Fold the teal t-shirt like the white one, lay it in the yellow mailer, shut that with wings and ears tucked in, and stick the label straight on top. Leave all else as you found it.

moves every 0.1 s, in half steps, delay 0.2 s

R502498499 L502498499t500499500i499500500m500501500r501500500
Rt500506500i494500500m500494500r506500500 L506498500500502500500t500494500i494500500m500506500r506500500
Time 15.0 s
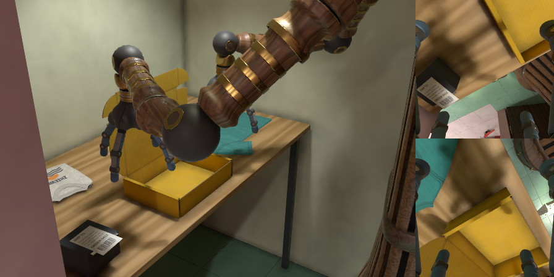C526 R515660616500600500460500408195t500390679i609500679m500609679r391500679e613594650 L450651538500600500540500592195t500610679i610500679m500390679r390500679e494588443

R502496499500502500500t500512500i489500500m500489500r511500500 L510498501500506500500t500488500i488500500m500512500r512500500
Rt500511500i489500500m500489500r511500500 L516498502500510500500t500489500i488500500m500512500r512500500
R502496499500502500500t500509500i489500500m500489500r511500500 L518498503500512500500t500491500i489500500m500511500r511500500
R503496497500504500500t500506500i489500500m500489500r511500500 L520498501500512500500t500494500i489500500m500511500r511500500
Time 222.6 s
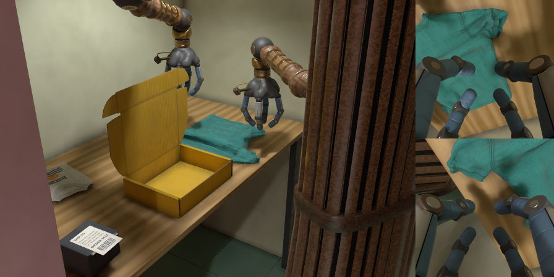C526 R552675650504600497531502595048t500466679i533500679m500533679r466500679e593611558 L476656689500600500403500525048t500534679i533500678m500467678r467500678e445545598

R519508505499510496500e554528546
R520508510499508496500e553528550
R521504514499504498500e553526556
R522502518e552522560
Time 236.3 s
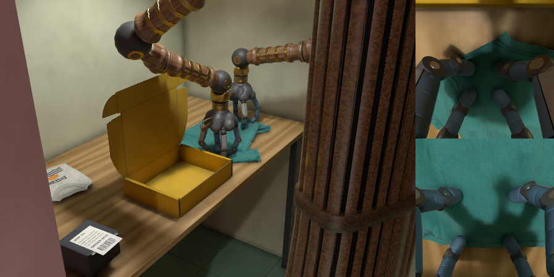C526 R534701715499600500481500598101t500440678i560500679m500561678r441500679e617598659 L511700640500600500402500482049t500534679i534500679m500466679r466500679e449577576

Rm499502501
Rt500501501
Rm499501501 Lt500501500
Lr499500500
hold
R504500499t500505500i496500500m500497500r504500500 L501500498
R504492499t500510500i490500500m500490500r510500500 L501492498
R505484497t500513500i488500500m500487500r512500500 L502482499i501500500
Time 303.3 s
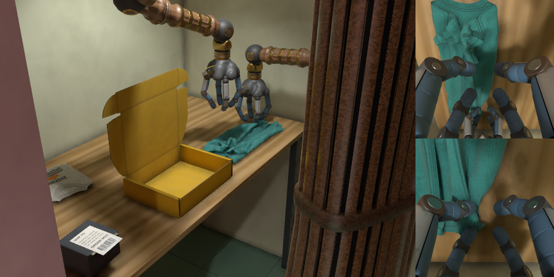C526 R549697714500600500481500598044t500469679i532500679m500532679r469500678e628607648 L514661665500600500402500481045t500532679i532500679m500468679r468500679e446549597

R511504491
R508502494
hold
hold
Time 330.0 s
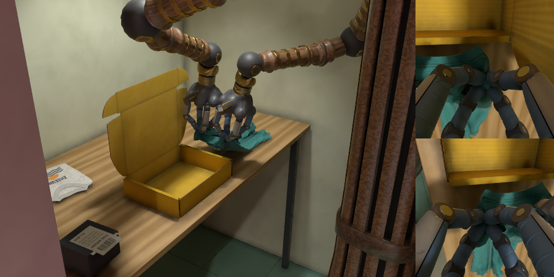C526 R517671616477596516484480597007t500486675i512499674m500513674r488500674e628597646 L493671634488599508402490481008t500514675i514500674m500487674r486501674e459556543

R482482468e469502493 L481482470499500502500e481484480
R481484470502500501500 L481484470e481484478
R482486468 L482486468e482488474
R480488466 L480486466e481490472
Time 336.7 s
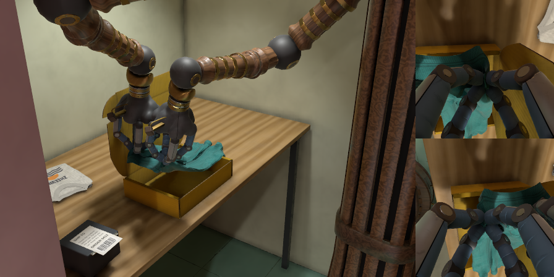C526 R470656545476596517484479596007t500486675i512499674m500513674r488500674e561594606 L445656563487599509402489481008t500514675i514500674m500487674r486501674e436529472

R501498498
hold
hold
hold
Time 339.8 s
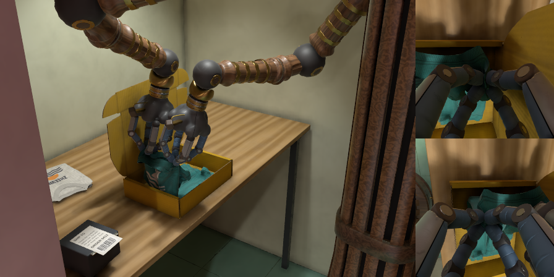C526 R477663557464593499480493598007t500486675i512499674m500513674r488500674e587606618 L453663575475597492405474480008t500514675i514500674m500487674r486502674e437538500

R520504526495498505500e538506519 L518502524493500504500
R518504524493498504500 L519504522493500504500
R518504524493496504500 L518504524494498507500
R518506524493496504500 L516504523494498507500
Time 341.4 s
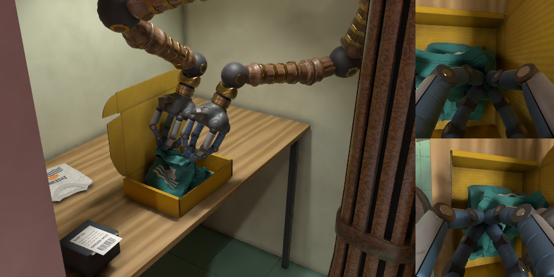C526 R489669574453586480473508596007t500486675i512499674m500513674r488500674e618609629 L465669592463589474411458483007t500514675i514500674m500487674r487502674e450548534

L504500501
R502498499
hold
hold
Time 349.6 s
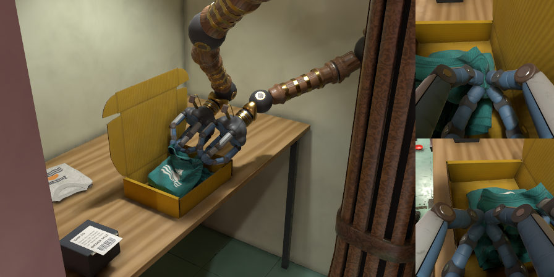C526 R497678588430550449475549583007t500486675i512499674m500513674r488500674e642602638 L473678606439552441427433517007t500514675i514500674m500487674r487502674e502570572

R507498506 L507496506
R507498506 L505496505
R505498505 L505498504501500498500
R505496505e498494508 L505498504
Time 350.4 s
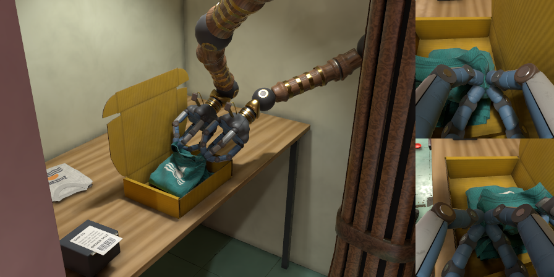C526 R499678591430550450475549584007t500486675i512499674m500513674r488500674e644601640 L475678609439552441427434517007t500514675i514500674m500487674r487502674e506571574

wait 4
Rt500514491i479501486m500478486r521500486 Lt500486491i478500486m500521486r521498486
R501498498t500504498i493501496m500492496r508500496 L501496498t500496498i492500496m500507496r508498496
R502496501t500491502i510501503m500509503r491500503 L502494499t500509503i508500503m500491503r492498503
R504494501t500489503i514501504m500513504r487500504 L504494501t500511504i512500505m500487505r488498505
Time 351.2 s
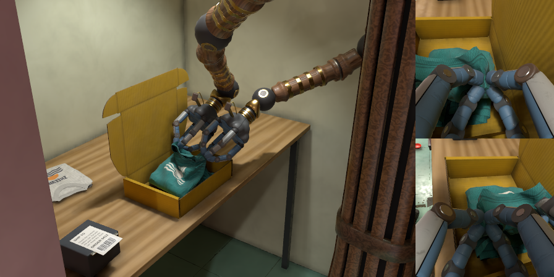C526 R499678591430550450475549584008t500485676i512499674m500513675r487500675e644601640 L476678609439552441427434517008t500515675i514500675m500487674r486502674e506571574

R506494502t500488504i515501505m500514505r485500505 L504494501t500512504i513500505m500486505r486498505
R505492504t500494502i509500503m500508503r491500503 L505492504t500506502i508500503m500491503r491500503
R505490505i503500501m500502501r497500501 L505490504t500501500i503500501m500497501r497500501
R507490506t500501500 L507488506i500500499
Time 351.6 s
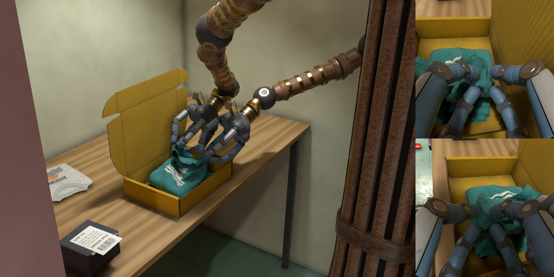C526 R500677592430550450475549584032t500474679i525500678m500525679r475500679e645600641 L476677610439552441427434517032t500526679i525500679m500475679r475500679e506570574

R508488508i499500500 L506486508m500501499
R508486508 L508486508r501500500
R507490506 L507490506
hold
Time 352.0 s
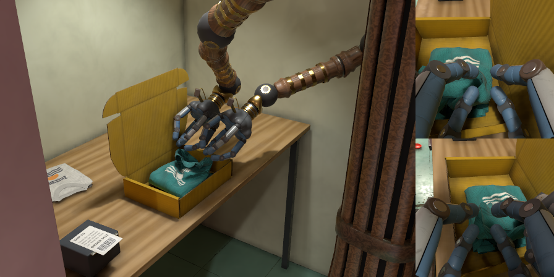C526 R502674594430550450475549584032t500474679i526500679m500526679r474500679e646599642 L478675612439552441427434517033t500526679i526500679m500474679r473500679e508569575

hold
hold
hold
hold
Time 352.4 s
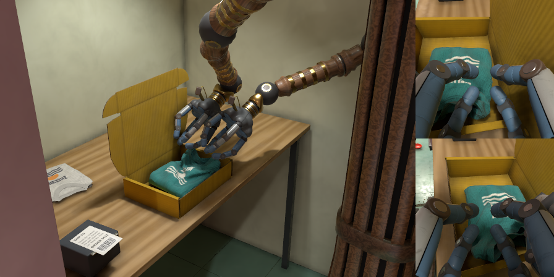C526 R502674595430550450475549584032t500474679i526500679m500526679r474500679e647598643 L478674613439552441427434517032t500526679i526500678m500474678r474500679e509569576

R501498498
hold
R501496498502500499500 L500490494502500499500
R502494499505500495500 L498480491505500497500
R505490497506500493500 L497472489507500496500e449464498
R507488496508498492500 L498470485508498494500
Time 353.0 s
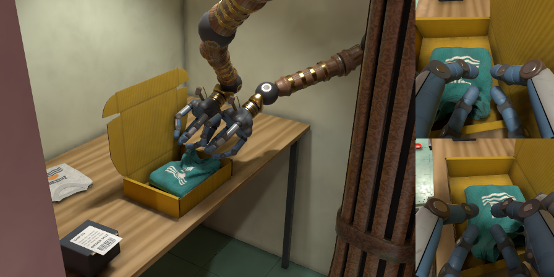C526 R502674595430552450476548584032t500474679i526500679m500526679r474500679e647596645 L478673613439553441426434516032t500526679i526500678m500474678r474500679e504567575

R507486496508498492500 L496468484508498492500
R509486498508498492500e490480522 L496468484508498492500
R509486496510498492500e491484518 L495466482510498492500
R509484498511500491500e495490511 L495468480511498491500
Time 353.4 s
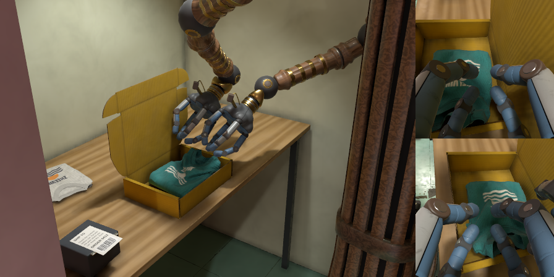C526 R504671596434558453478545587032t500474679i526500679m500526679r474500679e645592650 L478667611442560445423437512032t500526679i526500678m500474678r474500679e489558572

R507482498511500489500e494496507 L492472477511498491500
R506482500511498489500 L488476474511498491500
R509484498511498489500 L485478471511500491500
R509484498513498489500 L484480469513500491500
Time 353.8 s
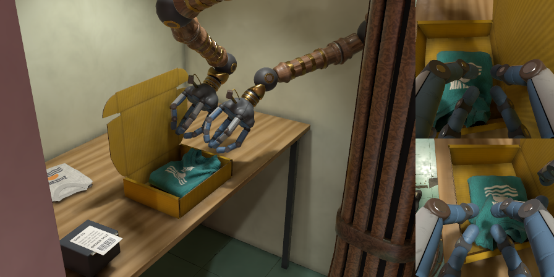C526 R506669596438566457480540590032t500474679i526500679m500526679r474500679e646591651 L477661608446567449420441507032t500526679i526500678m500474678r474500679e479552567

R508482500513498489500 L480480466513498489500
R506480502513500489500 L477480463513498489500
R508480500514500487500 L474480458513498489500e444472441
R508478500514498487500 L475484454513498489500
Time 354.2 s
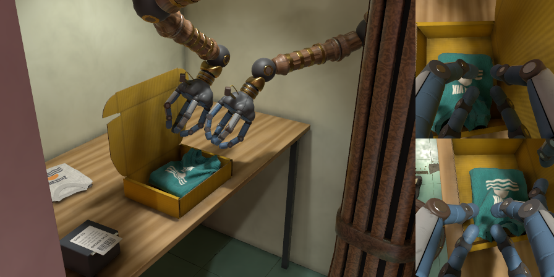C526 R508666597444574462481533593032t500474679i526500679m500526679r474500679e644590652 L473657602451576456416446501032t500526679i526500678m500474678r474500679e465546557

R507476504514498487500 L473484453513498489500
R507476504514498487500 L473486453514500487500
R507476504514498487500 L472486453516500488500
R508480502514498487500 L474488451515498490500
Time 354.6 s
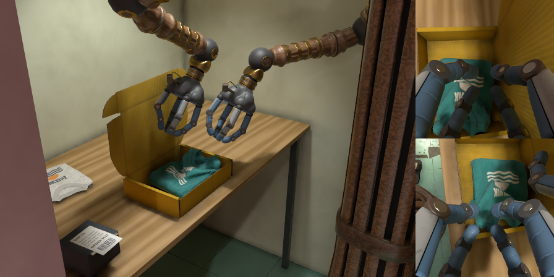C526 R510661598453583471484524596032t500474679i526500679m500526679r474500679e639588655 L467654592459584466411454495032t500526679i526500678m500474678r474500679e449539537

R504484499514498487500 L476490452513498489500e464478422
R503488497514498487500 L477492454513500489500
R500492500514500487500 L479494457515500490500
R498494501514500487500e445486510 L481496457515498490500
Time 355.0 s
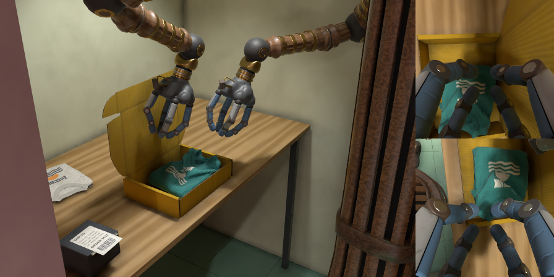C526 R511658599460589478484517597032t500474679i526500679m500526679r474500679e634586657 L462652584465590474408462490032t500526679i526500678m500474678r474500679e442536523

R492494500514498487500 L483494458513498489500
R489496501514498487500 L485494456513500489500
R487496501513498489500 L487496457513500489500
R487496503513500489500 L486496459513500491500
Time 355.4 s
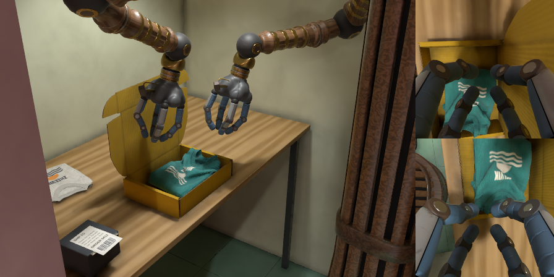C526 R510656600471595488484507598032t500474679i526500679m500526679r474500679e620583659 L458651574474595485405472486032t500526679i526500678m500474678r474500679e436532500

R484496504511500491500 L488496461513500491500
R484498504511498491500 L490498462513498491500
R482498503511498491500 L492498462510498492500
R482498503511500491500 L493498465510500492500
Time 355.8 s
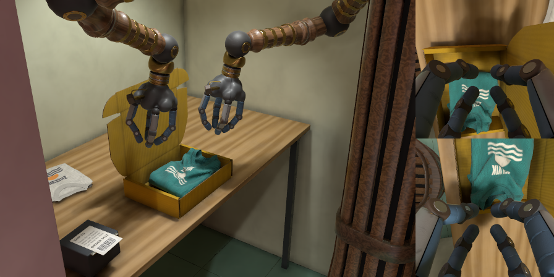C526 R507656601478598497484500599032t500474679i526500679m500526679r474500679e609581659 L454651565481598495403480483032t500526679i526500678m500474678r474500679e435531482

R482496503510500492500e449484496 L494496467510500492500
R482498503508498494500 L494496469508500494500
R484498504508498494500 L495498472508500494500e506488456
R486498505508500494500 L498498477508500494500e507492460
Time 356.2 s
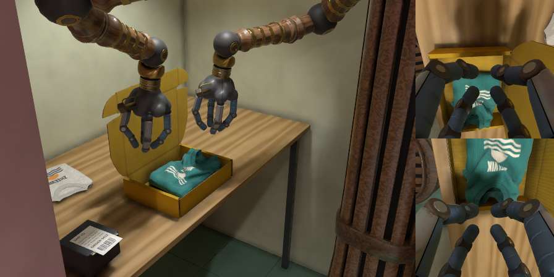C526 R502656602485599504483493598032t500474679i526500679m500526679r474500679e598578658 L452650558486599502403487481032t500526679i526500678m500474678r474500679e436529468

R491498502 L500498484
L502498492502500499500
R502498501500500500500
hold
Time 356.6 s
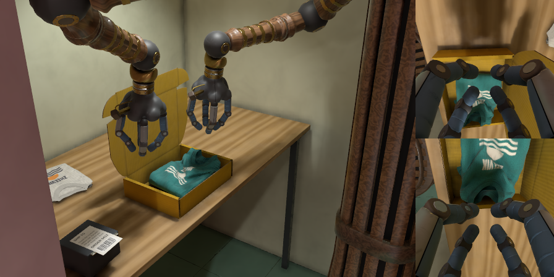C526 R500656603489599508482490598032t500474679i526500679m500526679r474500679e593577657 L451651554490599506402491481032t500526679i526500678m500474678r474500679e437528462

hold
hold
hold
R504498501 L504500501
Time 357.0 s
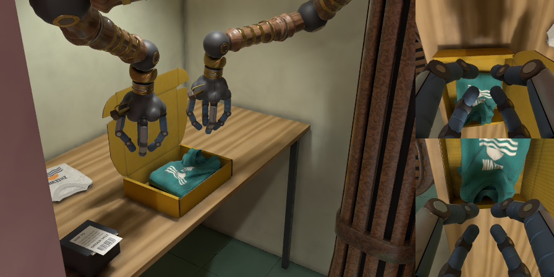C526 R499656603489599508482490598032t500474679i526500679m500526679r474500679e593577657 L451650554490599507402491481032t500526679i526500678m500474678r474500679e437528461

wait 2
R504500501
hold
R502500501t500497500i503500500m500503500r498500500 L504498499t500497500i498500501m500502501r504500500
R495502496t500491500i508500500m500508500r492500500 L510502494t500495500i496500501m500504501r506500500
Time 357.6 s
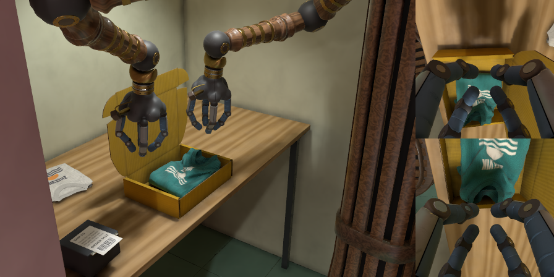C526 R500656603489599508482490598032t500474679i526500679m500526679r474500679e593577657 L451651554490599507402491481032t500526679i526500678m500474678r474500679e437528461

R488506492t500486500i514500500m500514500r486500500 L515506490501500498500t500495500i495500500m500505500
R482508491499500498500t500484500i517500500m500516500r483500500 L518510486t500495500i494500500m500506500r506500500
R480510490 L521512485502500499500t500495500i494500499m500506499r506500499
R477512492m500507500 L523514484503500497500t500495500i494500500m500506500r506500500
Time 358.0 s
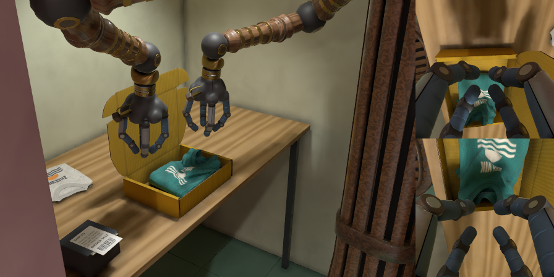C526 R497657602490599507482491598057t500461679i537500679m500537679r462500679e590577655 L454652552491599507402492481022t500520679i522500679m500478679r480500679e438530460

R478514490498500499500e471498484 L523514484t500495500i494500500m500506500r506500500
R476516489499500498500 L523516484501500496500t500495500i495500500m500505500r505500500
R476518489499500498500 L525518484503500497500t500495500i494500500m500506500r506500500
R476520489498500499500 L525522484503500497500t500495499i494500499m500506499r506500499
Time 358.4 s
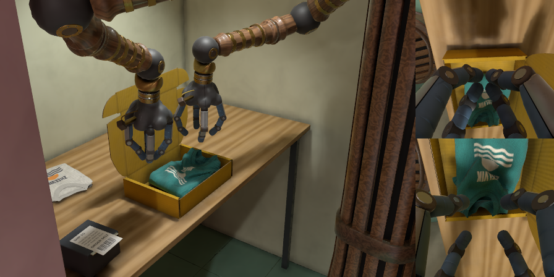C526 R492660600491599507482492598069t500455679i545500679m500544679r455500679e586578653 L458655549493599509402494481011t500515679i516500679m500484679r485500680e439532457

R476522489498500499500 L523522484503500497500t500494499i494500499m500506499r507500499
R478524490499500498500 L523522485503500497500i493500499m500507499
R482524489499500498500 L522524487503500497500t500498499i496500498m500504498r505500498
R484526489498500499500e476502481 L520526489501500496500t500495497i492500496m500509496r509500495
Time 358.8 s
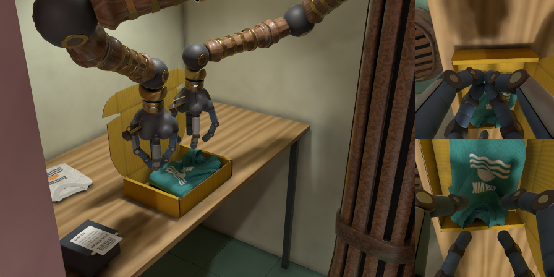C526 R485666598494600505482494598069t500455679i545500679m500544679r455500679e578579647 L463661545496599511402498481004t500511680i512500680m500488681r489500681e442537452

R484526489498500499500 L517526490501500496500t500494497i491500495m500509495r510500495
R484528491498500499500 L517528492503500497500
R486530490496500499500 L516528494503500497500
R488530490 L518528497503502497500i492500496
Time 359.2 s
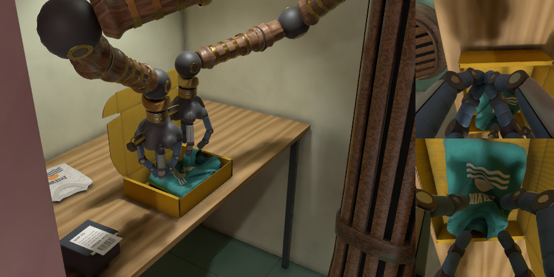C526 R481672595496600504482495598069t500455679i545500679m500544679r455500679e574580642 L466667543499599513402501481003t500511680i511500680m500489680r489500681e444542450

R488530490499498498500 L519528499503502497500r509500495
R489532493499500498500 L516528500503500497500t500495497m500508496
R491530493498500499500e481504478 L516528502503500497500r508499495
R493530494498500499500e483502481 L515528504
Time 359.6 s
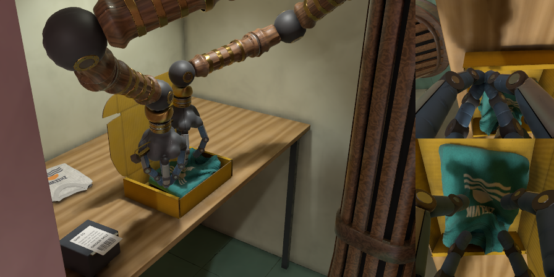C526 R478679593498600502481498598069t500455679i545500679m500544679r455500679e570582637 L469674543502599515402505482003t500511680i511500680m500489680r490500681e446546449

R495528496 L515526504501500498500
R497526495498500499500 L513524506501500496500m501507496r508499496
R497524495 L513522506503500497500t500496497i493499496
R499522496498500499500 L511518505
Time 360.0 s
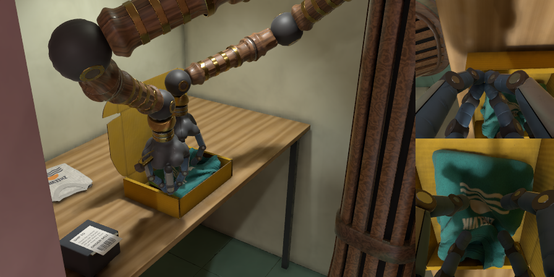C526 R476686592499600501481499598069t500455679i545500679m500544679r455500679e567583633 L472680544504599516402507482003t500511680i511500680m500488680r489500680e447551450

R501518496 L507514504
R501510498500500500500 L505508504
L504508501i494500497r507500496
R502498501 Lm501507496
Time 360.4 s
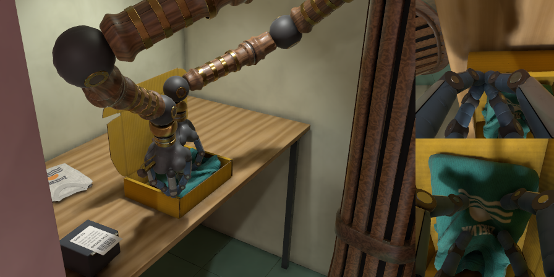C526 R476690591500600500481500598069t500455679i545500679m500544679r455500679e566584630 L473683545505598517402508482004t500511679i510499679m500488680r489499681e448553451

Li495500498
R502500501 Lt500496498i496500498
R502506501 L502504501t500497498m501507496
R502510501 L502502501m500507496
R504512499
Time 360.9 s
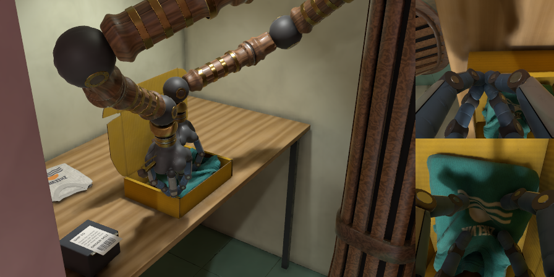C526 R475691591500600500481500598069t500455679i545500679m500544679r455500679e566585630 L474683545505598517402508482004t500511679i510499679m500488680r489499680e448554451

R504510499 Lm500506496
R502506499 Li496500498
R502504501 L502500499r507501496
R502506501 Lt500497498
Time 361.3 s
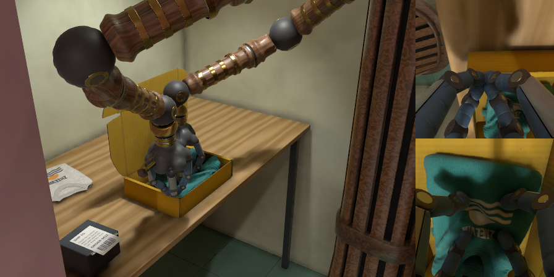C526 R476694591500600500481500598069t500455679i545500679m500544679r455500679e566586628 L474683545505598517402508482005t500512679i510500679m500487680r489500680e448554451

R502506501 L502502501i496499498r506500496
hold
Lt500497498m499506497
hold
